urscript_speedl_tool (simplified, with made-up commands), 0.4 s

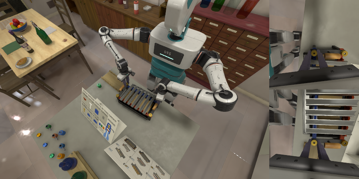R -113 853 564, 0 100 0, -64 0 -77, 26. L 160 852 386, 0 100 0, -40 0 -92, 26. Base. Camera 986, -4 86 51, 100 5 0

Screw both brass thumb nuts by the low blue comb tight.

right: speedl(in_tool([0.000, 0.000, 0.000, 0.00, 0.00, -0.19]), a=5)
right: rq_move(255)
left: speedl(in_tool([0.001, -0.002, 0.000, 0.00, 0.01, -0.18]), a=5)
left: rq_move(255)
set_base([0.000, 0.000, 0.000])
